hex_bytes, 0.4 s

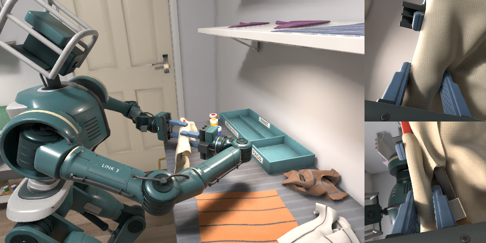R -19 373 742, -85 -1 53, -1 100 1, 21. L -18 380 811, 85 0 -53, 0 100 1, 40. Base. Camera 498, -3 39 92, 100 7 0

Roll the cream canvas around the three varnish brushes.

8008008008027FF809D3A800800800800800800A62800800800
